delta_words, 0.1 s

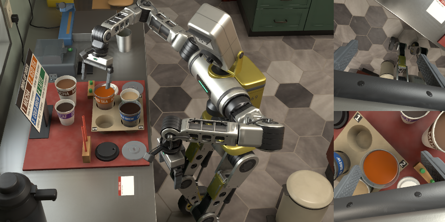R -265 1278 1476, -15 94 -30, -88 1 47, 110. L 40 1210 950, 0 100 0, -40 0 92, 110. Base. Camera 1461, 2 70 71, 100 -3 0

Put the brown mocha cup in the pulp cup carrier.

R left 45 up 3 away 10 tipaway 5 cw 4 tipright 4 L right 0 B500500500
